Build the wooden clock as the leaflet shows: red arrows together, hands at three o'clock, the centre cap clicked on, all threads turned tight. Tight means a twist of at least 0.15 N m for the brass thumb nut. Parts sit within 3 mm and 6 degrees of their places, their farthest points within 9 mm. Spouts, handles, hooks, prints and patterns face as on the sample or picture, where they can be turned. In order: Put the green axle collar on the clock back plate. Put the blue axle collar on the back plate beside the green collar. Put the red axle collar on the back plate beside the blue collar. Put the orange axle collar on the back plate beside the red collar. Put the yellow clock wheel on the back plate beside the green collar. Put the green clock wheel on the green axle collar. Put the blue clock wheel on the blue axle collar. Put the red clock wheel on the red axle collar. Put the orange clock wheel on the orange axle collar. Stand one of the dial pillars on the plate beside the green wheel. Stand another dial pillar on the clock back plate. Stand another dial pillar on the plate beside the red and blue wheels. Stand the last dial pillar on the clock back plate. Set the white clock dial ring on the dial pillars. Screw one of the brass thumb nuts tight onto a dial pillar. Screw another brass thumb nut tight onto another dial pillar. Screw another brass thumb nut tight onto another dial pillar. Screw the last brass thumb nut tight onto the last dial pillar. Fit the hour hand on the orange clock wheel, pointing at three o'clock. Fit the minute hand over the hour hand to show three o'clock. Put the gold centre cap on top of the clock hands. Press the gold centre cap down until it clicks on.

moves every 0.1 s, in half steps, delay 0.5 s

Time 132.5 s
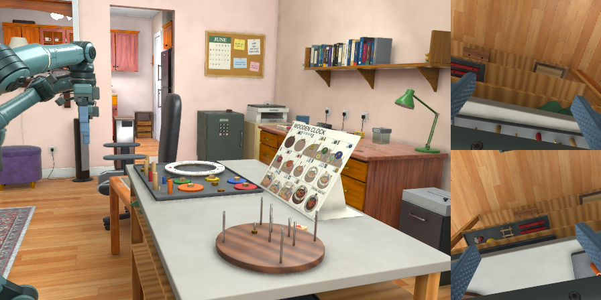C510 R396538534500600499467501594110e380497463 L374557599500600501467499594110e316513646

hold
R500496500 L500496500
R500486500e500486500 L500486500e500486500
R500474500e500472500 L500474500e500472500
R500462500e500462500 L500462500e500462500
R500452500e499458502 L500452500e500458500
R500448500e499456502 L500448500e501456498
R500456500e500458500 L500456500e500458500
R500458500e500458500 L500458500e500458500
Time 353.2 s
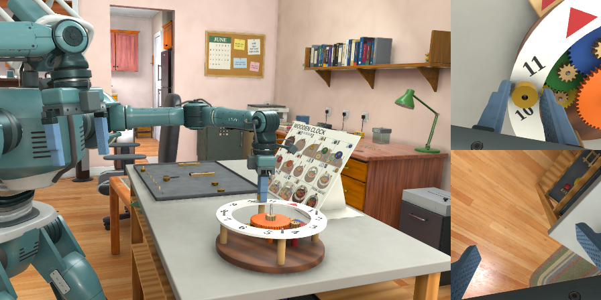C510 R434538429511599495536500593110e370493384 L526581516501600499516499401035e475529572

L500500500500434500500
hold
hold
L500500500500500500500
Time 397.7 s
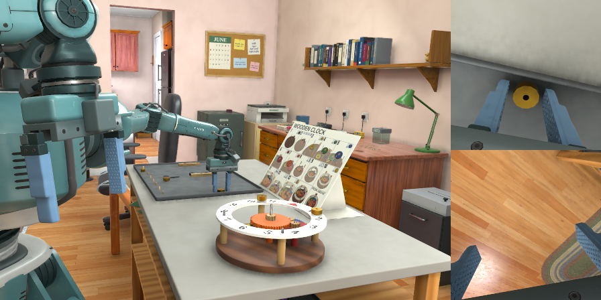C510 R459538363511599495535500594110e395492318 L498604606500600499407500463039e435531568

L500470500
L499440494500498500500
L499434466500484500500
L503444433500470500500
L503456413500460500500
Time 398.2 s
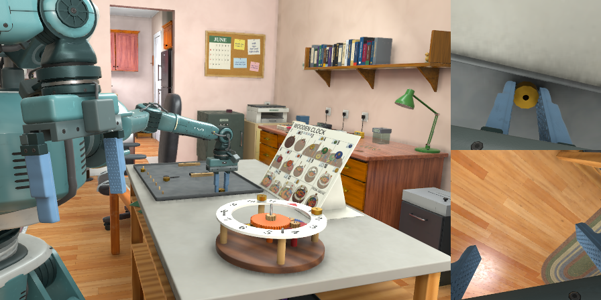C510 R459538363511599495535500594110e395492318 L498604606500600499407500463025e435531568

L505468404500456500500e470496502
L505478401499454502500e479504501
L506482400497454500500
L505484401498454499500
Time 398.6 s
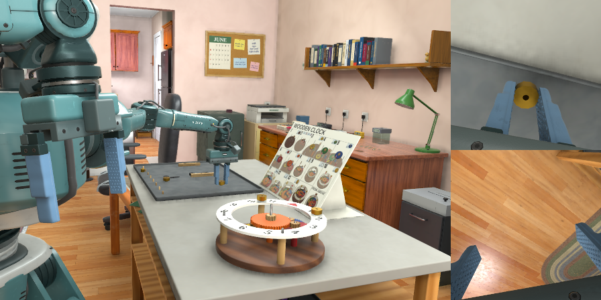C510 R459538363511599495535500594110e395492318 L498594603501600500409500458025e432530568

L505486399500454500500
L509486399499454502500
L511486401497452500500e521504499
L512486399498452499500e526508500
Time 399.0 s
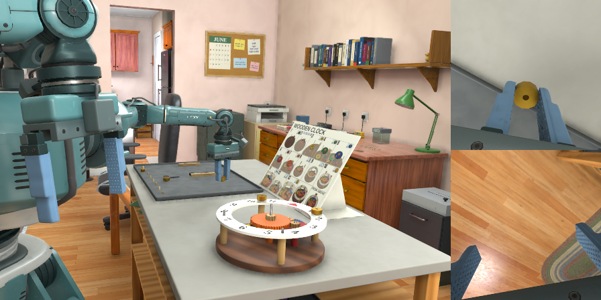C510 R459538363511599495535501594110e395492318 L499586582500600500427501431025e424528569

L515486399500452500500e537508499
L518486401500452500500e553504494
L521486401499452502500
L523484401498452499500
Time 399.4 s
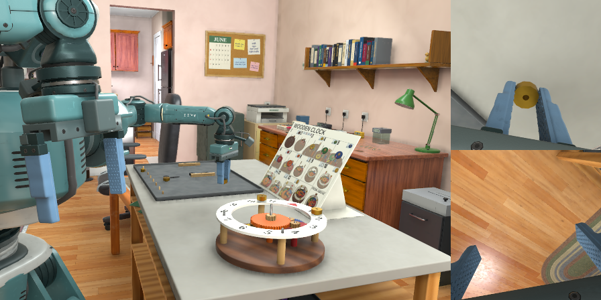C510 R459538363511599495535500594110e395492318 L500582560500600500455500411025e425527569

L526486400498452499500
L527486403500454500500
L529486403499452502500
L534486404500452500500
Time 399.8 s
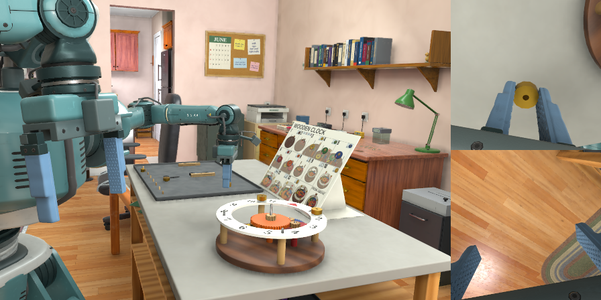C510 R459539363511599495535501594110e395492318 L502579538501600500489500401025e433529568

L537486404498452499500
L538486408498452499500
L540486409500454500500e580498442
Re500494500 L540488409500454500500e575494435
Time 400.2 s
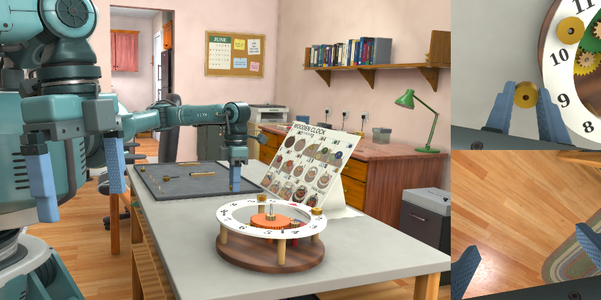C510 R459538363511599495535500594110e395493318 L508576517501600500525500403025e450530564

L541490407498454499500e572496430
L541494410500454500500
L543496409500452500500
L539504413500454500500
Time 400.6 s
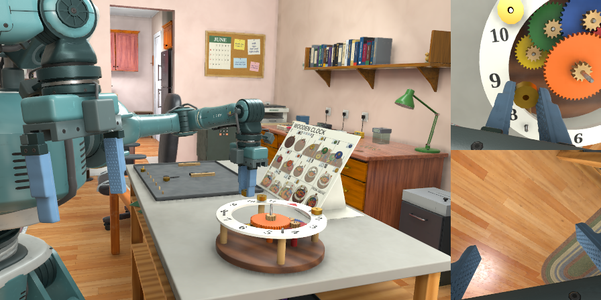C510 R459538363511599495535501594110e395493318 L515573496501600500558499418025e469533554

L536514421500460497500
L525524443500472497500
L514528470498484499500
L506518489
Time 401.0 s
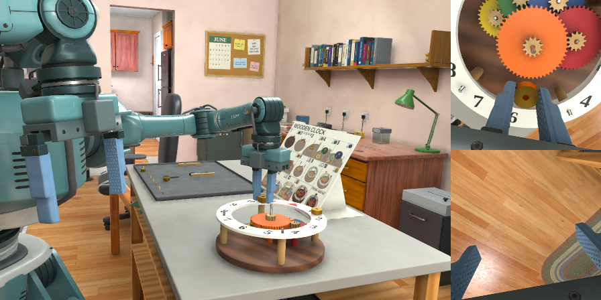C510 R459538363511599495535501594110e395492318 L524570475500600500582500443025e485532538

hold
L500500500500500500500
hold
hold
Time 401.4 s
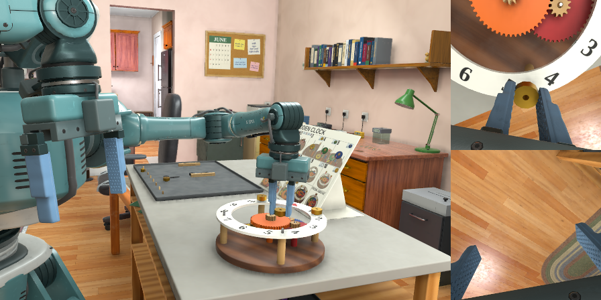C510 R459538363511599495535500594110e395492318 L532573459501600500595499469025e494533523

L498504499
L498508499
L500512500499500502500
L500512500
L500510500
